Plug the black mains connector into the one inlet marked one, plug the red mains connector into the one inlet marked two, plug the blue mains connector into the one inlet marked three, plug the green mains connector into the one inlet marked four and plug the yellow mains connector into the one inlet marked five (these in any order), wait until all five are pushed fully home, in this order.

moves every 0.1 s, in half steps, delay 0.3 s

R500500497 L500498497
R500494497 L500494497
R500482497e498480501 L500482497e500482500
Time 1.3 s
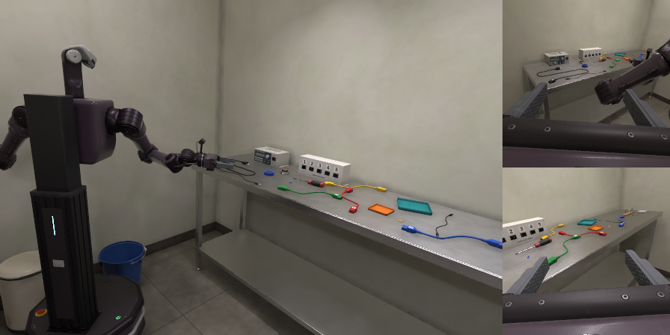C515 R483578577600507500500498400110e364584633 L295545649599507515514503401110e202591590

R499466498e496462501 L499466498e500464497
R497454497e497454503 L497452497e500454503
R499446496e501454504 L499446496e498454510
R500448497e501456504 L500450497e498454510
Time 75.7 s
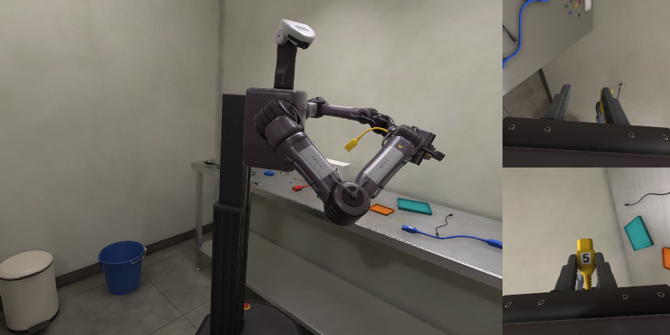C515 R660540502576533556467594490024e562555416 L665547527542547422516412456046e581511634

R477516469454492504500 L499536555547510479500
R477516469454494504500 L501534554546510480500e502490499
R477516469454494504500e526436494 L499534555546508480503e505488496
R479516471454494504500e524420488 L499532555546508480500
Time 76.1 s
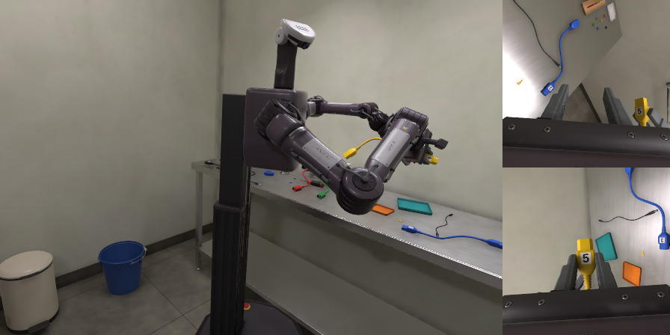C515 R656544497571553546466584457024e567544414 L665556539545565439499432427049e580511635

R477514469454492504500e521414491 L499532555547508482500
R477514469454492504500e519416497 L499530555547510482500
R477516469454494504500e519418507 L501528551544508481500
R477516472455494506500e516420513 L500524544536506483500e505500496
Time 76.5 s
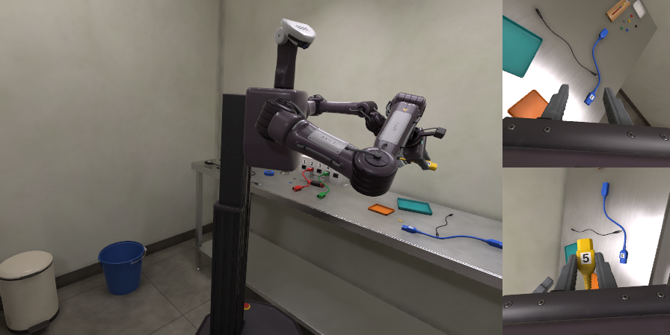C515 R651548490568568528467562429025e572528412 L665564552552575460485462409052e579509635

R477514472455492506500e513408518 L498518533527506488500e503504500
R477514472456492503500e509398526 L498508520516504492500
R478512474459494503500e506404532 L496504508509502495500
R482510476466496503500e504426533
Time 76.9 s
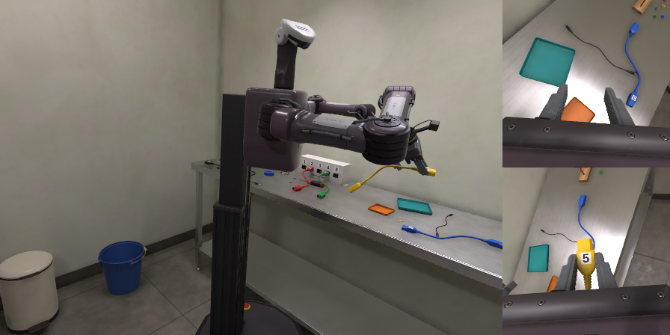C515 R647552484565576506470533410025e575509414 L666570562560577480476494403052e578510636

R486506480474496503500e503448529
R490504488484498503500e503470519
R494502492e502486512
Re499492506
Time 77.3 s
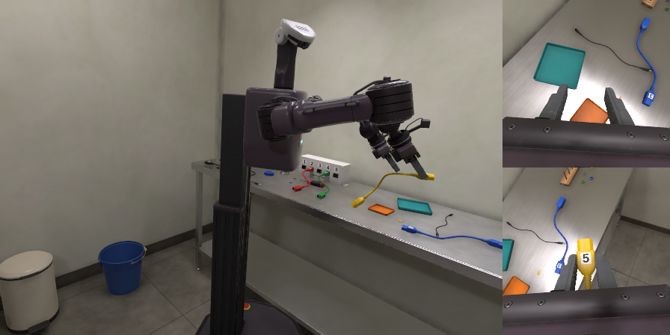C515 R644555479564576487474505404025e576492420 L666571564562576484475500403052e578510636

R497498500500500500500
hold
hold
hold
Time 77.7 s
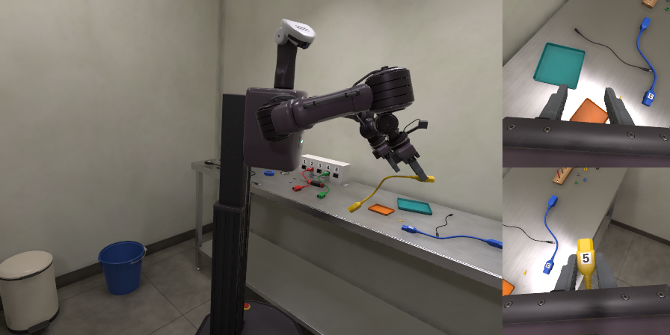C515 R643555477563576483474500403025e576489422 L666571564562576484475500403052e578510636

R496498498 B500500504
B499501511
B498503521
B498504530
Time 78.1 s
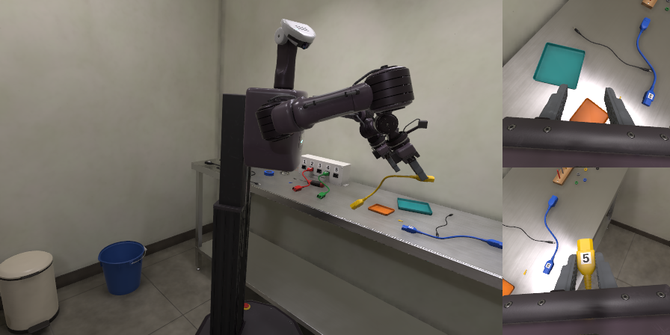C515 R643555478563576483474500403025e576489422 L666571564562576484475500403052e578510636

B497505539
B496505547
B495506555
B495507561
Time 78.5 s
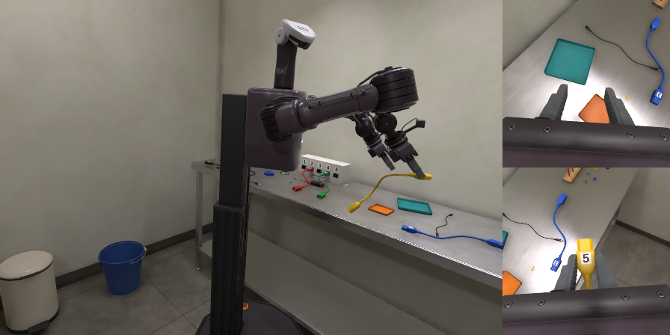C515 R645555489564576488482500402025e584489430 L662571577563576488482500402052e566510643

B495508567
B494508572
B494508575
B494508578
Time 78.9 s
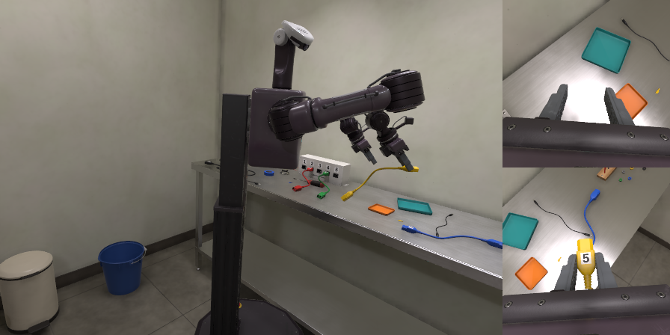C515 R647555515565576499499500400025e597489448 L648571605565576500499500400052e541510654

B493509580
B493509580
B493509580
L497498497 B494509578
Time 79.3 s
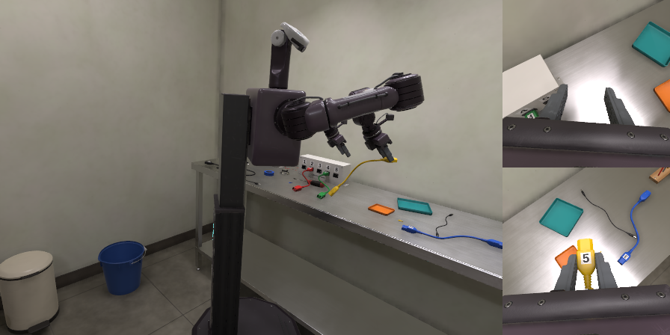C515 R642555551564576514522500403025e610489474 L622571638563576514523500403052e507510661

B494508574
B494507570
B495507565
B496507559
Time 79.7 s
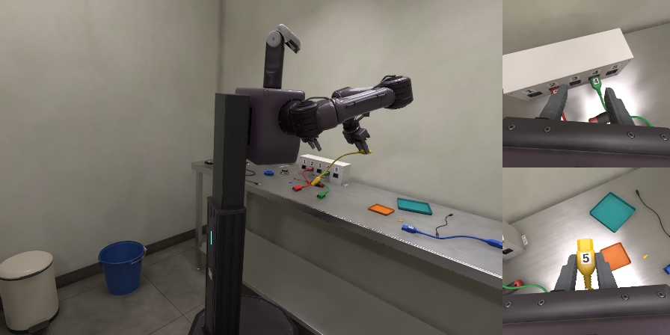C515 R628555586558576529545499411025e616489502 L588571665558576529545500411052e471510660

B496506553
B496505545
B497504536
B498503527
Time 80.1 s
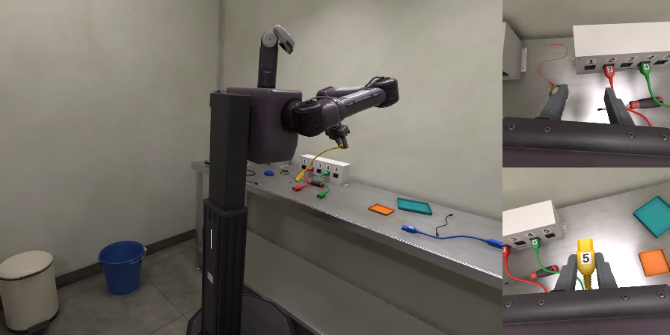C515 R612555610552576540561500421025e616489525 L557571680551576540562500421052e444510653

B499502518
B499501508
hold
hold
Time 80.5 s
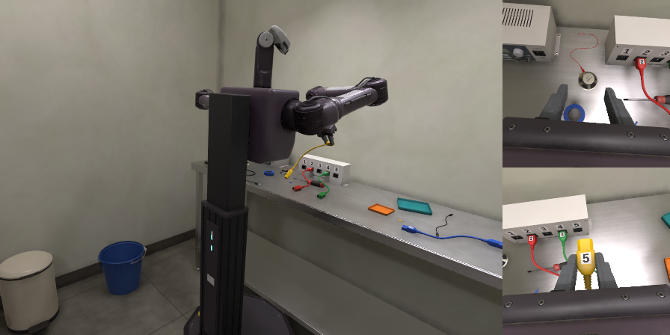C515 R601555621547576545569499428025e614489535 L539571686547576545569500428052e432510648

hold
hold
hold
hold
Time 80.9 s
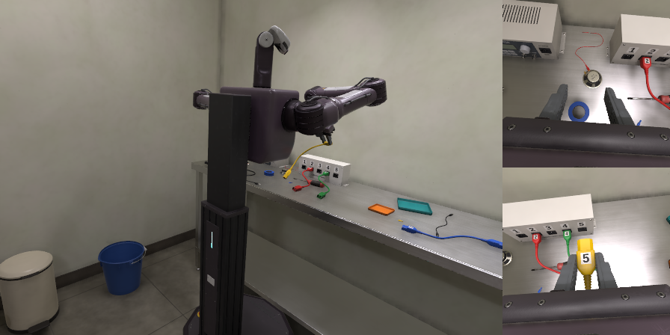C515 R601555622547576545570500428025e614489536 L538571686546576545570500429052e432510648

hold
hold
hold
R504514502e497496503
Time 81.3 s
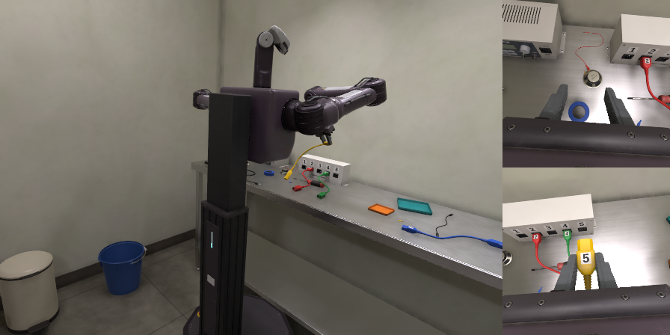C515 R601555622547576545570500428025e614489536 L538571686546576545570500429052e432510648

R510532509e496500508
R515554518e503524513
R522572526500498500500e507546518
R526584531
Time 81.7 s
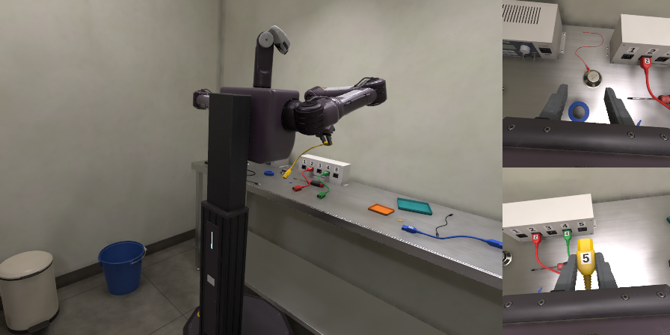C515 R601558623547576545570499428025e613489536 L538571686546576545570500429052e432510648

R528588531
R526590531500498500500
R526590531
R526588531501498502500
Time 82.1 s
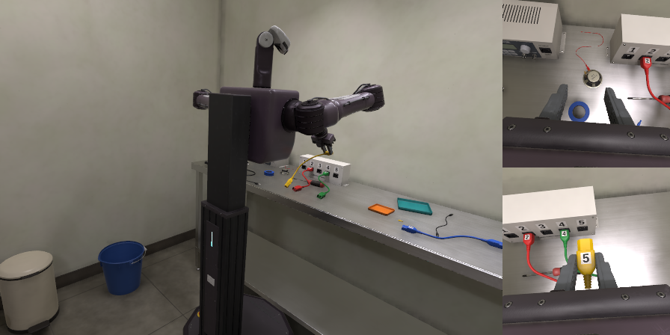C515 R607574630547576545570499429025e614499541 L538571686546576545570500429052e432510648

R526586531
R522570526e486536524
R517552520500498500500
R513532515
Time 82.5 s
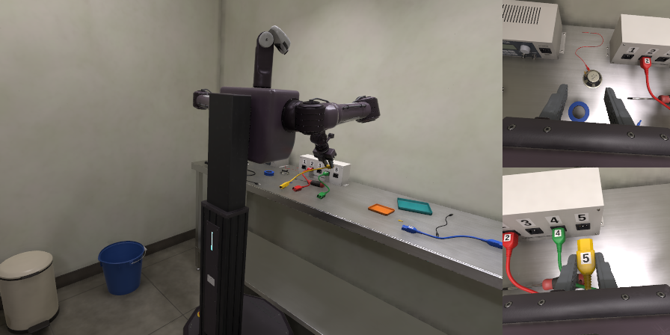C515 R612594637546577545571499429025e613510546 L538571686546576545570500429052e432510648

R512520511
R512510511
R513504510
R508500506
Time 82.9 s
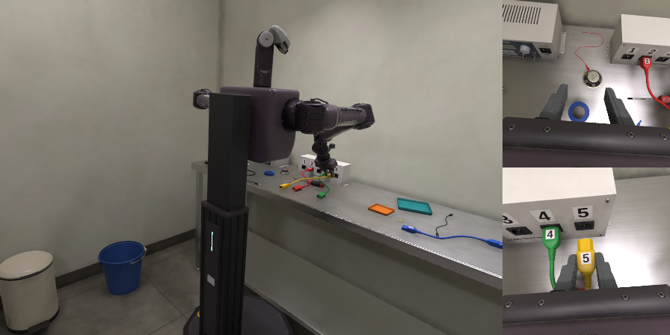C515 R616605642546577545571499430025e610515549 L538571686546576545570500429052e432510648

hold
R499498496
hold
hold
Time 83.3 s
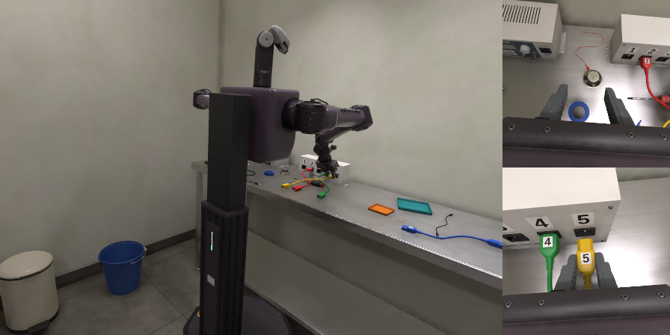C515 R618606645546577545571499430025e610516550 L538571686546576545570500429052e432510648

hold
R504498502
R508498504
R508498504
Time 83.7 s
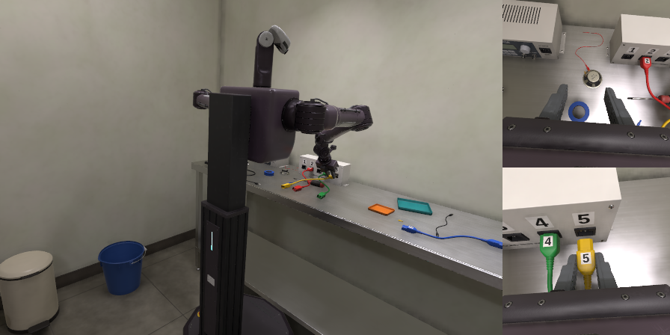C515 R618606644546577545571499430025e610515550 L538571686546576545570500429052e432510648

R508498504502500499500
R507496505
R508498506
R508498506
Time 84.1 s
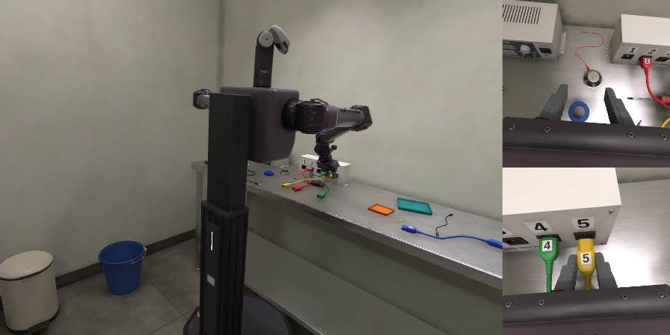C515 R620606646546577545571499430025e609516551 L538571686546576545570500429052e432510648

R507498505
R505498503
hold
hold
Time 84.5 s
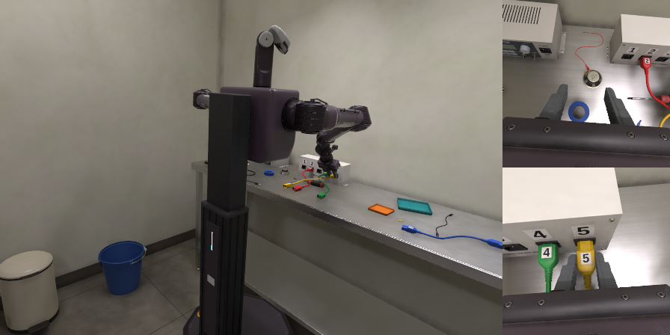C515 R622606647546576545571499430025e609516551 L538571686546576545570500429052e432510648

R509498508
R513496513
R518498516
R518498516
